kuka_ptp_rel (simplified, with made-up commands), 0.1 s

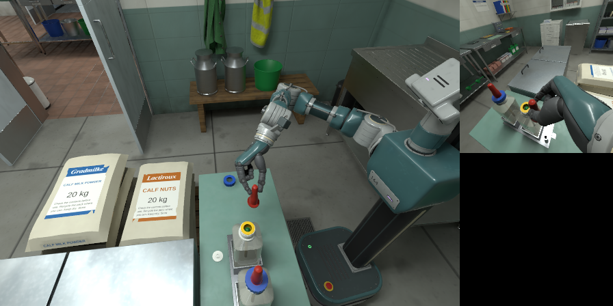R joints 96 50 -73 110 82 -57 80, 557 -15 347, 1 69 -72, 100 -1 1, 7, tips 15 30 125, 16 59 126, 7 44 67, -10 41 60, -22 40 54. Torso joints 597. Camera 699 354 890, -14 -69 -71, -97 22 -2

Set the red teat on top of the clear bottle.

PTP_REL {A1 0.60, A2 -3.32, A3 -0.86, A4 -0.73, A5 -4.46, A6 -1.78, A7 6.02}
GRIP(0.0)
